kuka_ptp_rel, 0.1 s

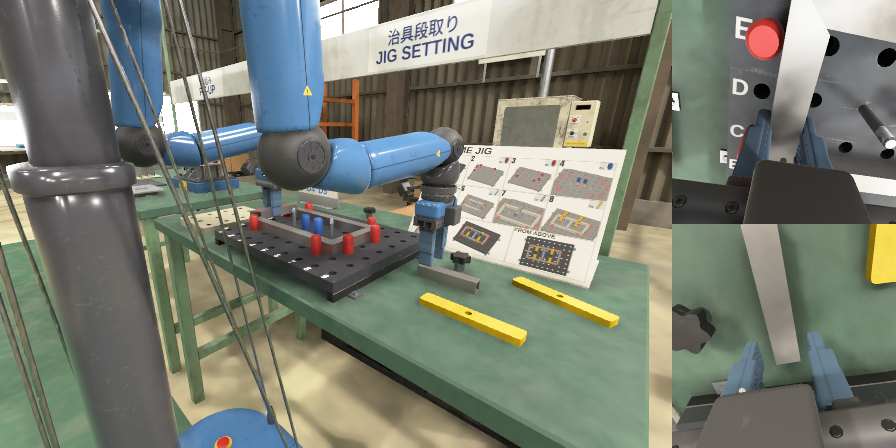R joints 11 -5 101 0 -96 78, 402 -276 50, 0 0 -100, -100 -2 0, 42. L joints -2 -14 115 0 -101 2, 342 206 76, -2 0 -100, 0 -100 0, 25. Torso joints 796. Base. Camera -187 -556 306, 69 66 -29, 69 -73 0

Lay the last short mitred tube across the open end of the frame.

L: PTP_REL {A1 0.01, A2 0.02, A3 -0.40, A4 0.00, A5 0.38, A6 -0.01}
L: GRIP(0.0)
